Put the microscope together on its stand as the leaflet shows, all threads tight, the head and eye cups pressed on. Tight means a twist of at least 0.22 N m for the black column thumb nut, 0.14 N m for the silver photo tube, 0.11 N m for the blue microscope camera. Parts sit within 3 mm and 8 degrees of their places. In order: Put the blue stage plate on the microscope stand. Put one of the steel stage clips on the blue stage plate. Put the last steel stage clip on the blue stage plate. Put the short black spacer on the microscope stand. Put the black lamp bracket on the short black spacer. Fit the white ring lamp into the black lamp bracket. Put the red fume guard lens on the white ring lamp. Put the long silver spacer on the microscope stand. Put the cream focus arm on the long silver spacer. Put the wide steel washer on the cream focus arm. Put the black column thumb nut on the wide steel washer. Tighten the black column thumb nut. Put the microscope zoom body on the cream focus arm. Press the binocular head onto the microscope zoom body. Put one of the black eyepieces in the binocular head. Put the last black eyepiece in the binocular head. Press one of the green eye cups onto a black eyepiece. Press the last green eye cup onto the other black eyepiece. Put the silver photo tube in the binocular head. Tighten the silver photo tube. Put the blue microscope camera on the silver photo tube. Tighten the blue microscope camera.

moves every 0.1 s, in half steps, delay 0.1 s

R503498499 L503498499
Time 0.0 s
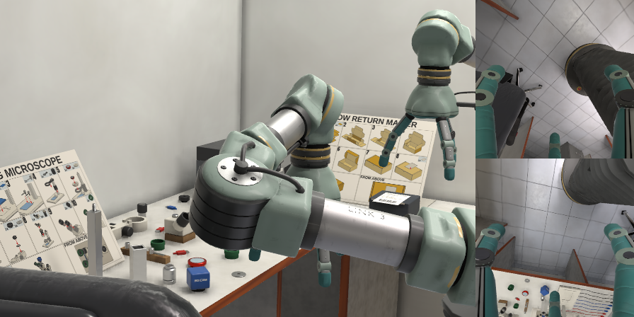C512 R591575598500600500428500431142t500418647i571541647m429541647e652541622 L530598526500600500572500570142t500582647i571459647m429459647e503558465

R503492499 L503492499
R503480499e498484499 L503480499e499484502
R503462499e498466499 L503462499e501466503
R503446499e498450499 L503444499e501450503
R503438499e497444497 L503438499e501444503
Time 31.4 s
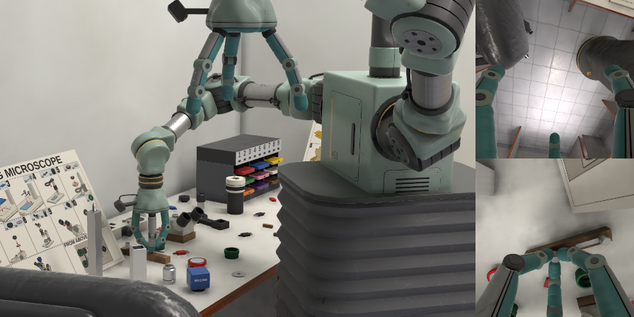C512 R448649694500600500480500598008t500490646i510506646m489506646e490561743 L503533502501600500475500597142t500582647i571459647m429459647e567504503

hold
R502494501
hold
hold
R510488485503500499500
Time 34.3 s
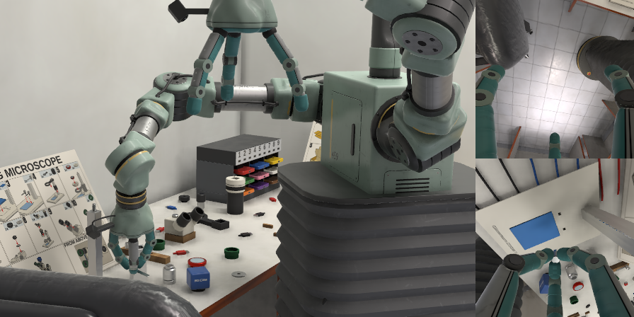C512 R447636618497596527480473594008t500490646i510506646m489507646e467554666 L503533502501600500475500597142t500582647i571459647m429459647e567504503

R457532494
R477520499
R491508501
hold
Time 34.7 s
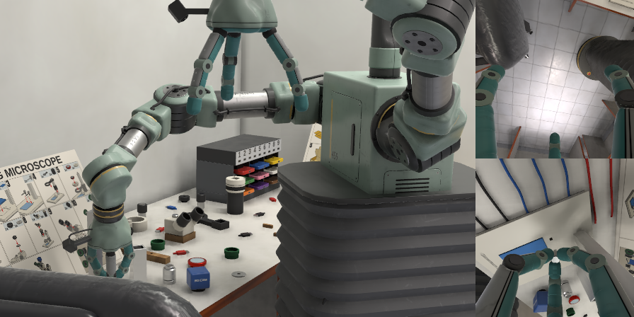C512 R437642616497596527480473594008t500490646i510506646m489507646e468560661 L503533502501600500475500597142t500582647i571459647m429459647e567504503

hold
hold
hold
R502498505
hold
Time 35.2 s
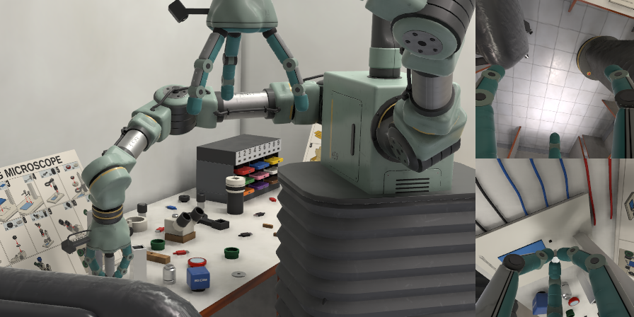C512 R437642616496596526480473594008t500490646i510506646m489507646e468560661 L504533502501600500475500597142t500582647i571459647m429459647e567504503

hold
hold
R501514503497498501500
R501528503495498502500
R501534503
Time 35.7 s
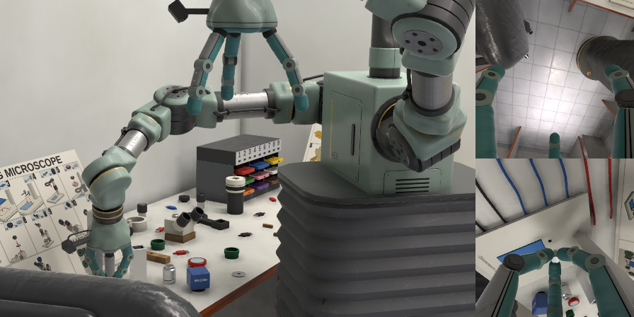C512 R437643617496596526480474594008t500490646i510506646m489507646e467560661 L504533502501600500475500597142t500582647i571459647m429459647e567504503

R502526501496500500500
R504516501
R504508500
R503500499
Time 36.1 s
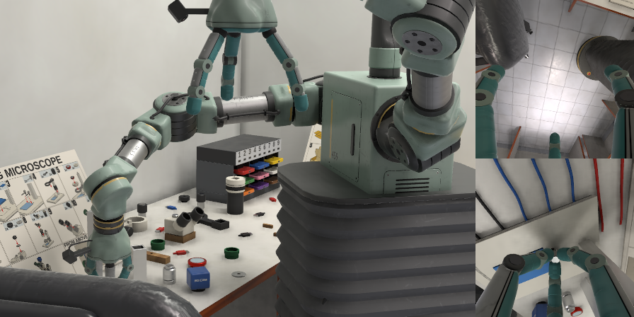C512 R437649617495597524480476595008t500490646i510506646m489507646e468564662 L503533502501600500475500597142t500582647i571459647m429459647e567504503

R504498495
R504498495498500499500
R505498498494500500500
R503498503488500497500
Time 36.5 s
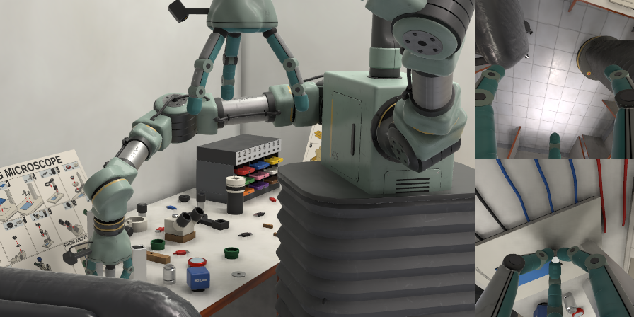C512 R437649616495597523480476595008t500490646i510506646m489507646e468565661 L504533502501600500475500597142t500582647i571459647m429459647e567504503

R502498507484500496500
R502500512483500495500
R501502513483500495500
hold
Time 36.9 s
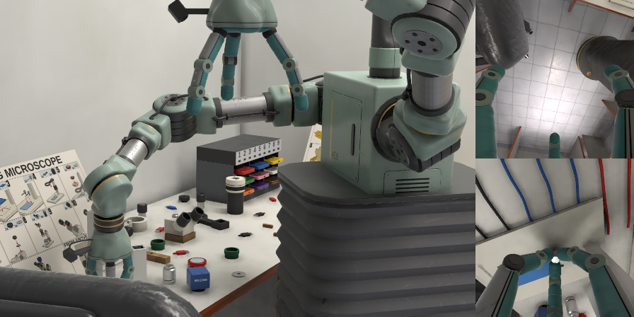C512 R437649616497599515479484597008t500490646i510506646m489507646e467566667 L503533502501600500475500597142t500582647i571459647m429459647e567504503

R502500507494500498500
Ri489492493m510493494
hold
hold
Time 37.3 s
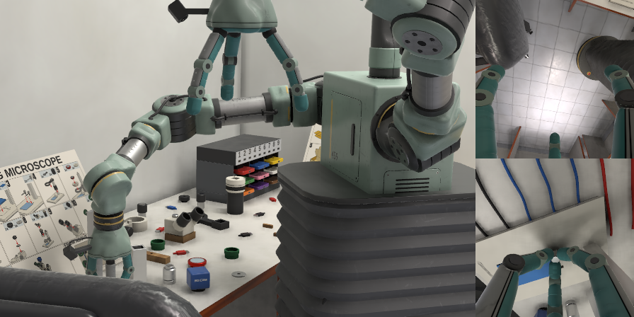C512 R437650617499599510479490597008t500490646i511506646m489507646e466567671 L503533502501600500475500597142t500582647i571459647m429459647e567504503

R501500503
R501502503
R501504503
R503504503t500507496i492494495m507495496
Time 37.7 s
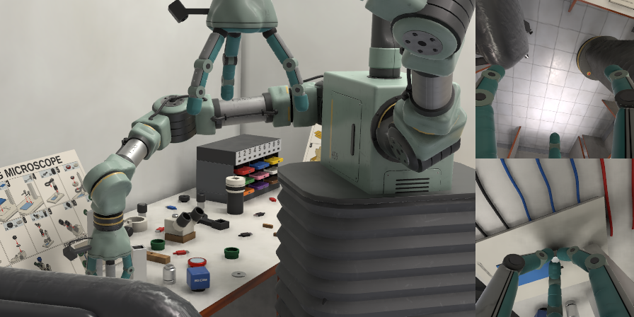C512 R437650617499599510479490597008t500490646i511506646m489506646e466567671 L504533502501600500475500597142t500582647i571459647m429459647e567504503

Rt500502499i497498499m503498499
Rt500499500i501500500m499500500
Rt500498500i502501500m498501500
R502494501t500500499i500500499m500500499
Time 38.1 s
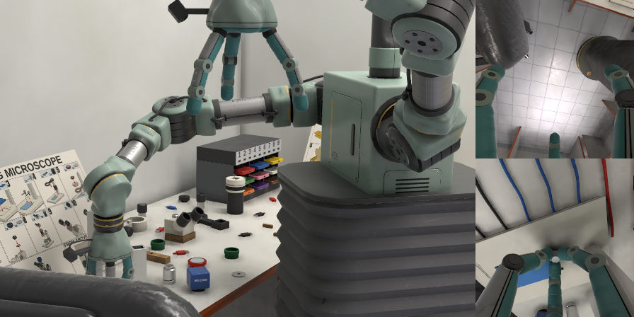C512 R437651617499599510479490597010t500489647i512507647m488507646e466567671 L503533502501600500475500597142t500582647i571459647m429459647e567504503

R497474497t500499500i500500499m499500500
R500450496t500492500i505503500m495503500
R528432500t500489500i508505500m491505500
R566430513t500492500i506504500m493504500e495460541
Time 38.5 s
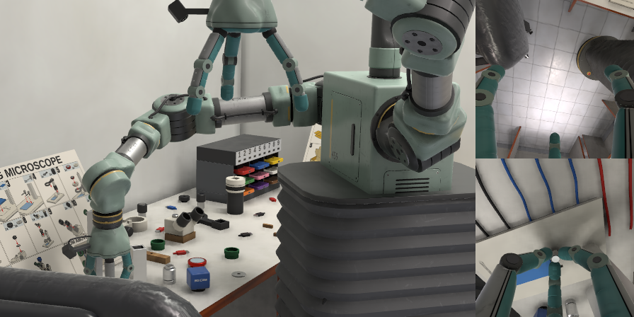C512 R437648616499599510479490597014t500486646i513507646m486508646e466565670 L503533502501600500475500597142t500582647i571459647m429459647e567504503

R596432525m497502501
R611436535i501500501m500500501
R616442544
R615446552
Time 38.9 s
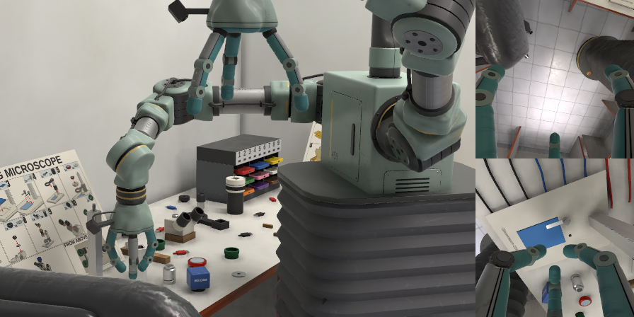C512 R451636619498599510479490597029t500478646i519511646m480511646e465557680 L504533502501600500475500597142t500582647i571459647m429459647e567504503

R607454557500510500500
R594462561500522500500
R572472558499534502500
R551480557497540501500
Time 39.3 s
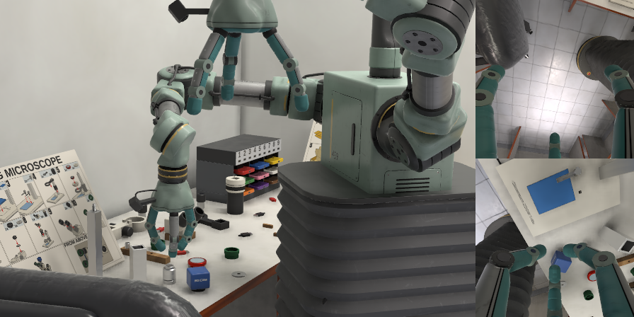C512 R470627629498599510484490598028t500478646i519511647m481511647e466551691 L504533502501600500475500597142t500582647i571459647m429459647e567504503

R532486556497544501500
R522490558497546501500
R513494559499546504500
R506496561499546504500
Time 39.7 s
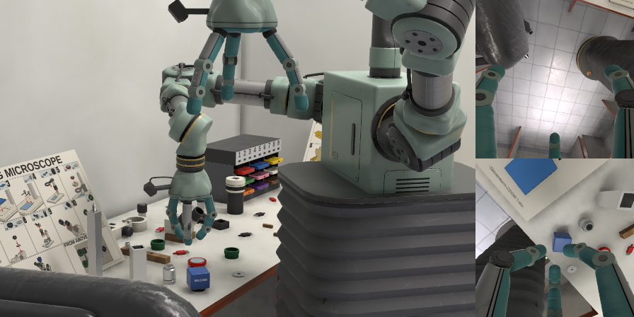C512 R477624639499600509510492599028t500478646i519511647m481511647e468552702 L503533502501600500475500597142t500582647i571459647m429459647e567504503

R500498560499546504500
R494500560499546504500
R487504559499544504500
R481508559499544504500
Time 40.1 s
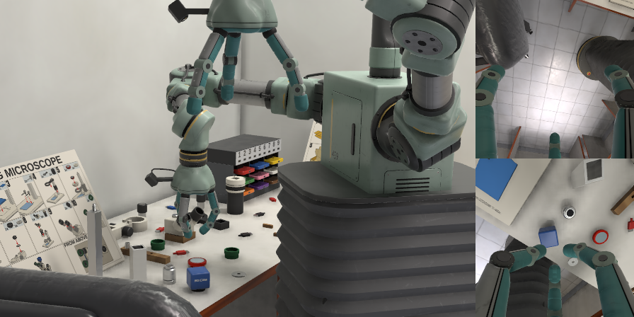C512 R477624649499600508539493592028t500478646i519511647m481511647e472554714 L504533502501600500475500597142t500582647i571459647m429459647e567504503

R477510558497546501500
R472510554497546501500
R469508552497546503500
R467508551499544504500
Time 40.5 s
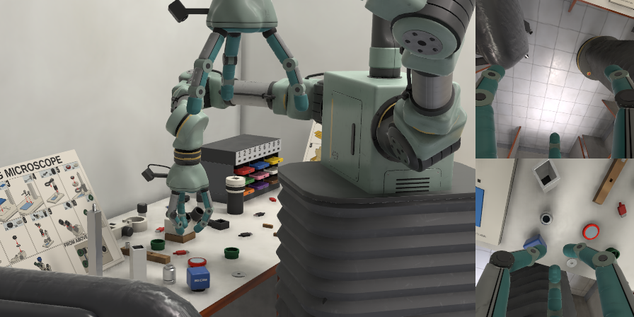C512 R473626659500600506563495578028t500478646i519511647m481511647e477556725 L504533502501600500475500597142t500582647i571459647m429459647e567504503

R465508551499546504500
R466510549499546504500
R465512546499546504500
R463512546499544502500
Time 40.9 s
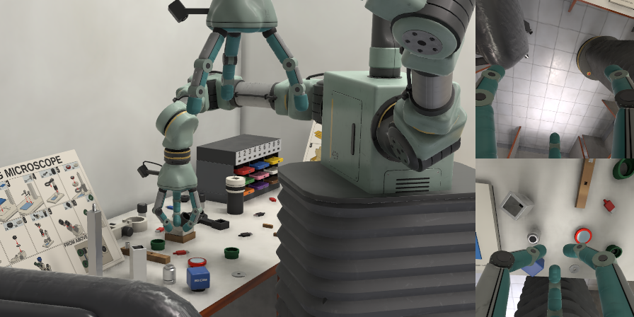C512 R466628668500600505582497557028t500478646i519511647m481511647e482559733 L503533502501600500475500597142t500582647i571459647m429459647e567504503

R462512543499544502500
R460512542497546501500
R462514543497546503500
R459514544497546503500
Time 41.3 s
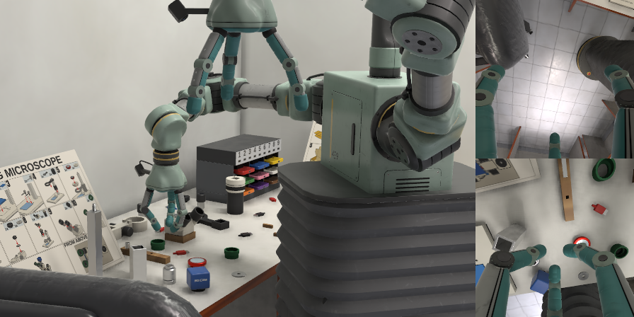C512 R459631676500600505595498532028t500478646i519511647m481511647e485561738 L503533502501600500475500597142t500582647i571459647m429459647e567504503

R459514544499546504500
R457512543499546502500
R458510541499546502500
R457510543499544502500
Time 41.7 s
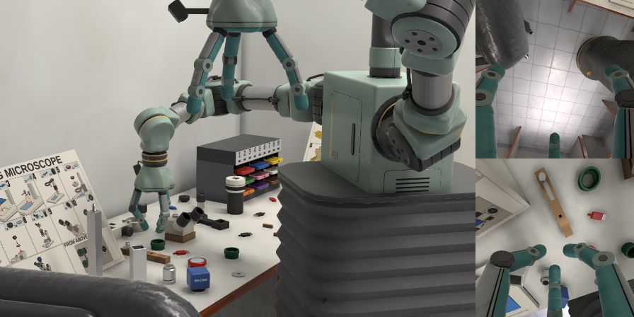C512 R451634683500600503600500503028t500478646i519511647m481511647e488563741 L503533502501600500475500597142t500582647i571459647m429459647e567504503

R457510543499544502500
R456514545497546501500
R459514544497546501500
R460514542497546501500
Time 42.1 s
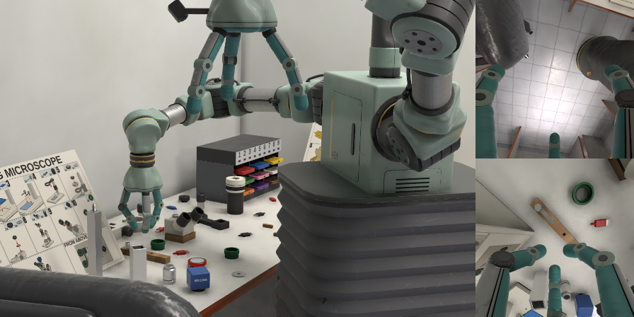C512 R443636691500600502597500475028t500478646i519511647m481511647e489565742 L503533502501600500475500597142t500582647i571459647m429459647e567504503

R462512541499544502500
R462510541499544502500
R468508543499542502500
R475506542499538502500
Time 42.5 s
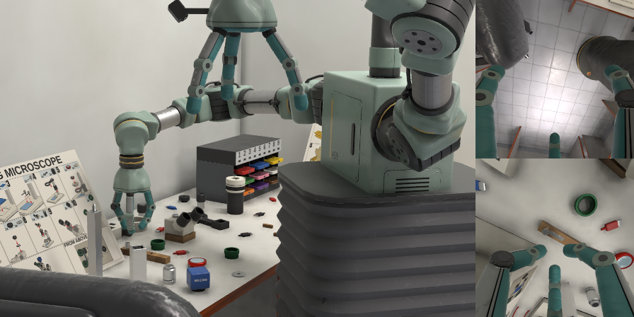C512 R436639699500600501586500449028t500478646i519511647m481511647e490567742 L503533502501600500475500597142t500582647i571459647m429459647e567504503

R486502529499524502500
R495498513499512502500
hold
hold
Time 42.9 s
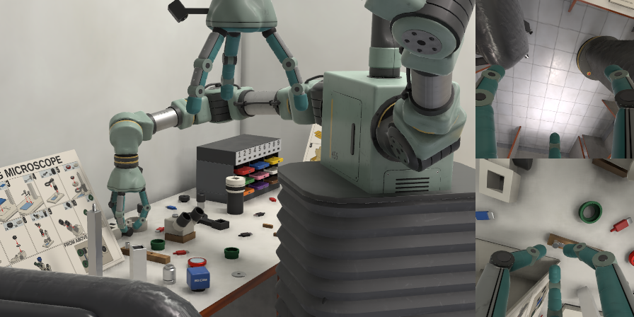C512 R432640704500600500576500435028t500478646i519511647m481511647e490568742 L503533502501600500475500597142t500582647i571459647m429459647e567504503

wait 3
R503496499
hold
hold
R503498499
hold
hold
R503518499
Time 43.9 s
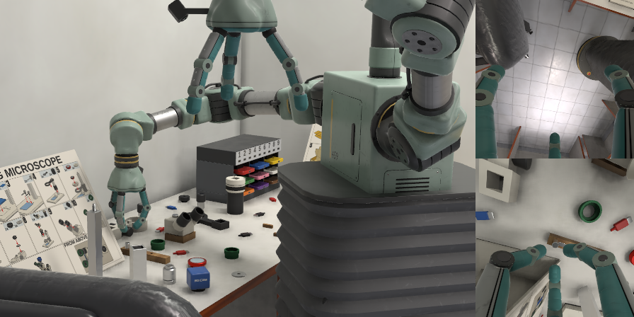C512 R432640704500600500576500435028t500478646i519511647m481511647e490568742 L503533502501600500475500597142t500582647i571459647m429459647e567504503

R503536497
R503548497
R501544496
R501536496500500500500
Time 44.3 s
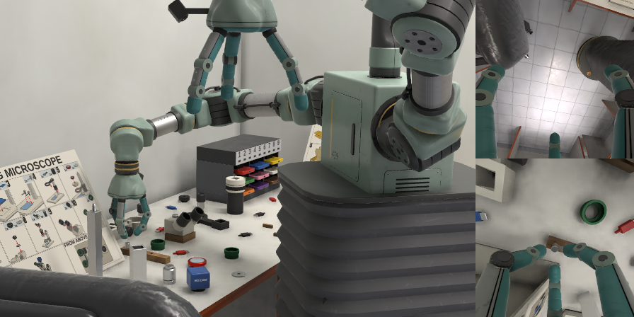C512 R432645703500600500576500435028t500478646i519511647m481511647e490571742 L503533502501600500475500597142t500582647i571459647m429459647e567504503

R501528498t500504500i495498500m504498500
R503514499i495497500
R503506499500500500500t500505500i495497500m505497500
Rt500505500i495497499m505497500
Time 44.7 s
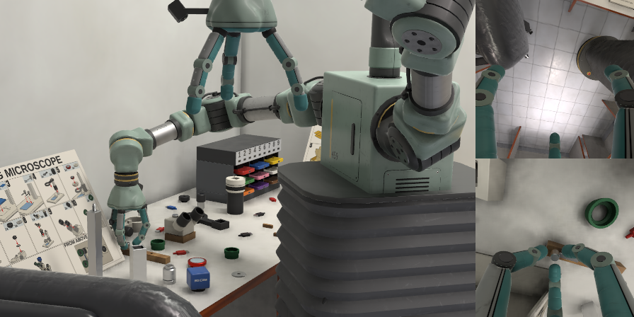C512 R432651703500600500576500435023t500481646i517509647m483510647e490573740 L503533502501600500475500597142t500582647i571459647m429459647e567504503

Rt500505500i495497499m505497500
Rt500505500i495497500m505497500
Rt500505500i496498500m505497500
Rt500499500i500501500m505497500
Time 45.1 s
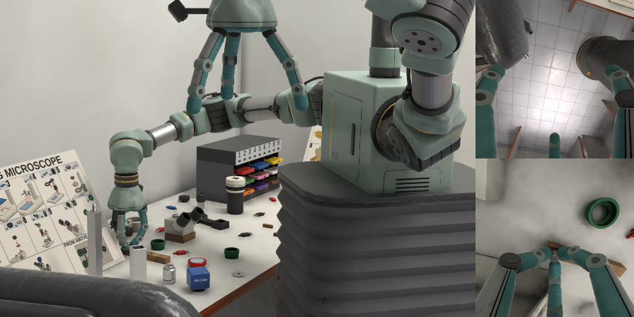C512 R432652703500600500576500435011t500486647i512506647m489507647e489574740 L503533502501600500475500597142t500582647i571459647m429459647e567504503

Rt500503499i496498498m504498498
Rt500507496i491495494m508495494
Rt500508496i489494494m508495494
R502492501i490494495
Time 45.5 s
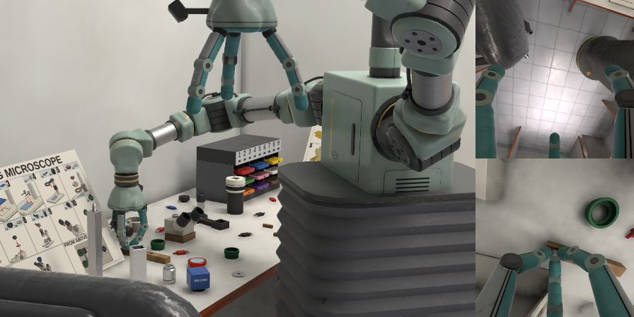C512 R432652703500600500576500435009t500487647i511506647m490506647e489574740 L503533502501600500475500597142t500582647i571459647m429459647e567504503

R502484501i491494495
R502472501
R502466501
R502472501
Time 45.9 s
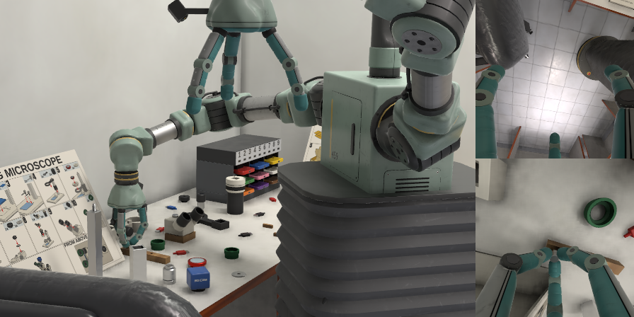C512 R432650703500600500576500435008t500487646i510506646m490506646e490573741 L503533502501600500475500597142t500582647i571459647m429459647e567504503

hold
hold
hold
R509476493
